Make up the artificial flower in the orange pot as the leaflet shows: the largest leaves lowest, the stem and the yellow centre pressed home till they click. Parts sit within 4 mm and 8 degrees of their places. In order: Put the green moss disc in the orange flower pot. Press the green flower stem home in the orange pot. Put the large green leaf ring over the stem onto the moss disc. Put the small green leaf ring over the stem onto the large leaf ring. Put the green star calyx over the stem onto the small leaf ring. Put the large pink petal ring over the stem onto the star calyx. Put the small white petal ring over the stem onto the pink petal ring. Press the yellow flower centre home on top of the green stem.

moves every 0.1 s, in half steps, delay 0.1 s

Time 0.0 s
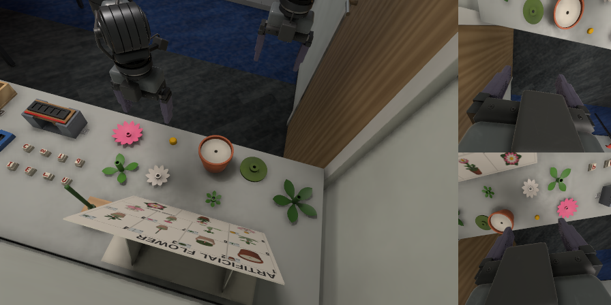C558 R462616347500600500403500524094e432551432 L542597382500600500403500524094e545552472

hold
B504502504
B514506516
B527512531
B539519543
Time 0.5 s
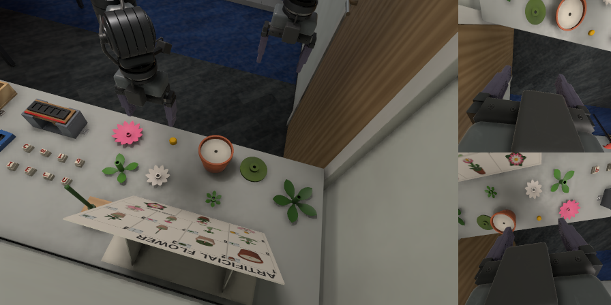C558 R467616343500600500402500521094e433551428 L545597380500600500402500521094e546552470

B547523552
B551525557
B551525557
B547523552
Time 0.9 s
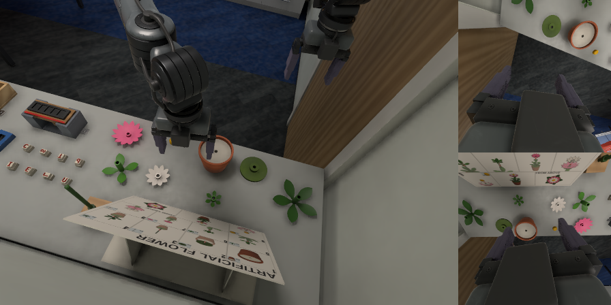C558 R492616318500600500400500505094e444551399 L563597368500600500400500505094e548552459

B538519544
B527513532
B514507517
hold
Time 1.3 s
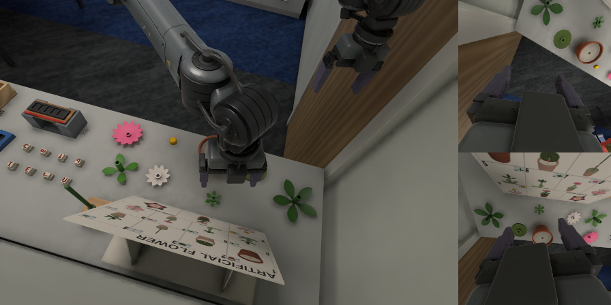C558 R514616303500600500400500493094e457551375 L578596361500600500400500493094e553552448

hold
hold
hold
hold
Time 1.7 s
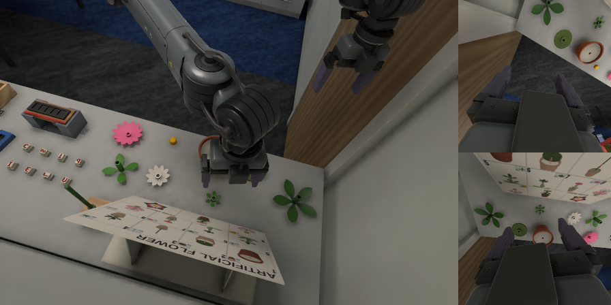C558 R513616304500600500400500493094e458551375 L578597362500600500400500493094e553552448

hold
R500504500 L500504500
R500516500e500516500 L500516500e500516500
R500532500e500534500 L500534500e500534500
R500546500e500542500 L500546500e500542500
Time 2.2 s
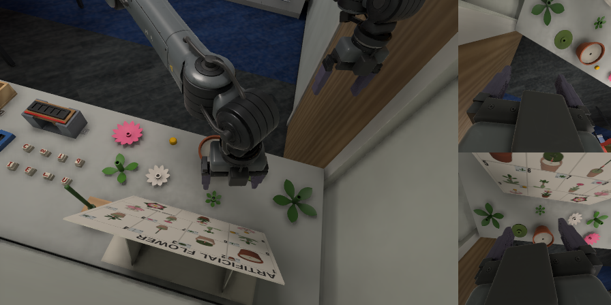C558 R514619304500600500400500493094e458552374 L578600361500600500400500493094e553553448

R500550500e501540498 L500548500e497540500
R500544500e498540499 L500544500e497540500
R500542500e500540500 L500542500e500540500
R500538500e500540500 L500538500e502540501
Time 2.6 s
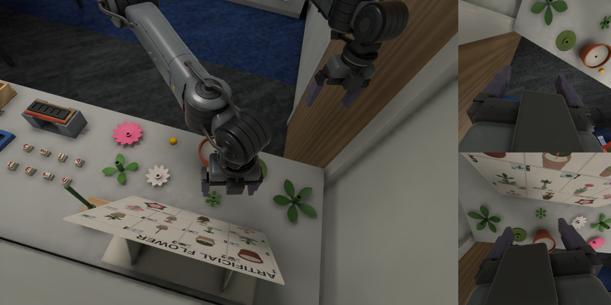C558 R513629304500600500400500493094e458562374 L578610361500600500400500493094e553562448

R502536501e500540500 L500536500e502540501
R498526499e500540503 L500526500e503540500
Re500524503 Le501522498
hold
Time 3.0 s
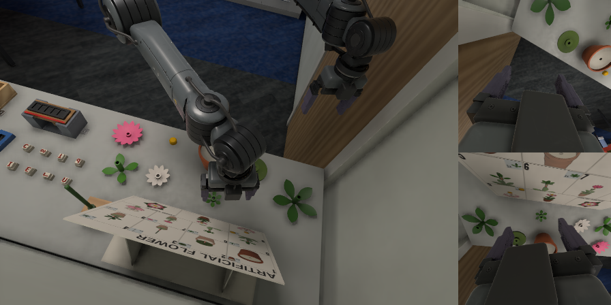C558 R513636304500600500400500493094e458571374 L578617361500600500400500493094e553571448

L500500500
hold
hold
R479496500500500500460 L488520495500500500460
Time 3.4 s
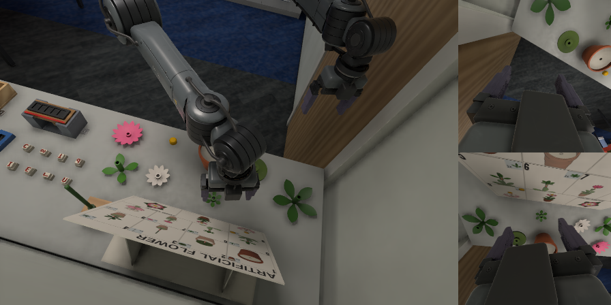C558 R513636304500600500400500493094e458571374 L578616362500600500400500493094e553571448

R452492502500502500460 L473540488500500500460
R422490503500508500460 L459560481500502500460
R408484501500514500500 L452574476
R399482502502518501460 L446582474500502500460
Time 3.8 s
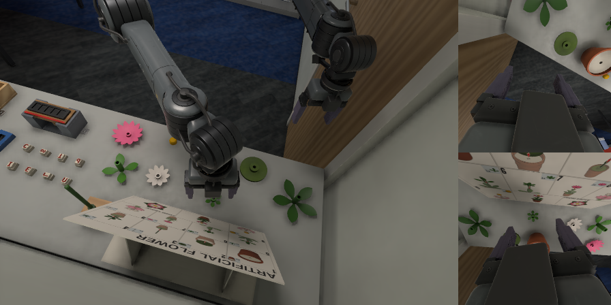C558 R501633304500600500400500497078e453574379 L571627358500600500400500494080e556572448

R398482501502522501464 L444584474499504502473
R399482499500524500500 L445582475
R398484501500524500500 L445582475499502502500
R398484501500524500500 L445582475500504500500
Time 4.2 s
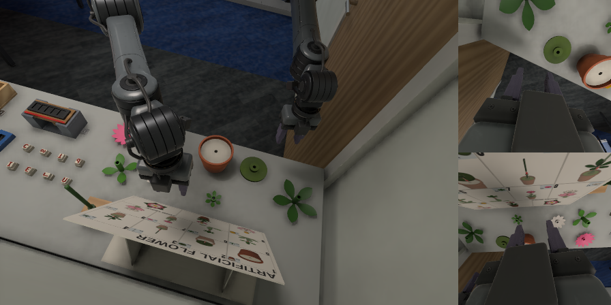C558 R478629304501600500401501514040e446577387 L559646353500600500400500495046e560574443

R398484501500524503500 L444584477
R399484499500522503500 L447584479497502500500
R398486498500524500500 L449580481499502502500
R398488498500524500500 L458564485500502500500
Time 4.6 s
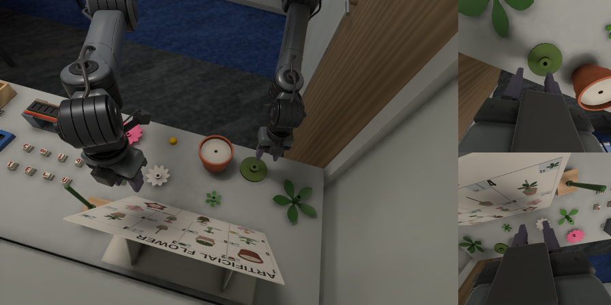C558 R455625304500600500405500532034e441579393 L547665348500600500400500498046e560577433

R398490498502522501500 L471546491
R399492496502520501500 L487524500
R406498494499516502500
R427506491499508502500 L500500500
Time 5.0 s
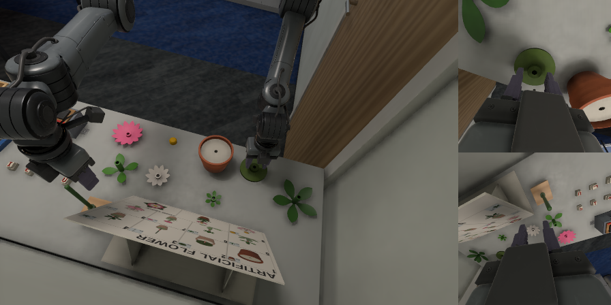C558 R433623304500600500412500547034e439579394 L542673347500600500400500498046e557578426

R454512490
R478508492
hold
L500500500
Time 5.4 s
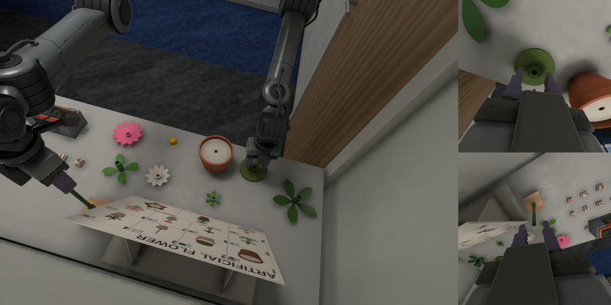C558 R424625302500600500413500549034e437579392 L542673346500600500400500498046e557578426

hold
L500502500
L500512500
L500520500
L500524500
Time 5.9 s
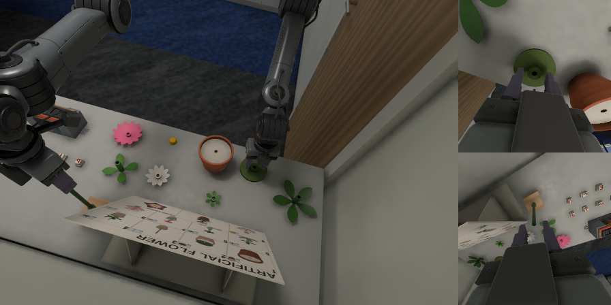C558 R424625302500600500413500549034e437579392 L542675347500600500400500498046e557578426

L500524500
L500514500
hold
hold
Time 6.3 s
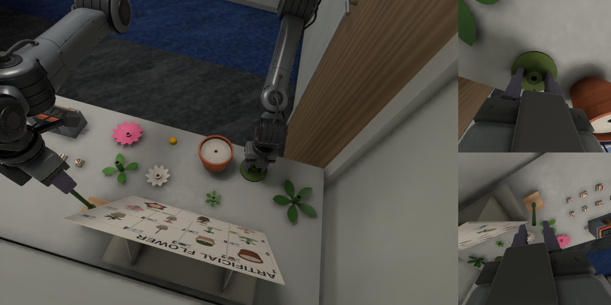C558 R424625302500600500413500549034e437579392 L541679347500600500400500498046e556579423

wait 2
L500500500500500500460
L500500500500500500460
L500500500500500500460
L500500500500500500460
L500500500500500500469
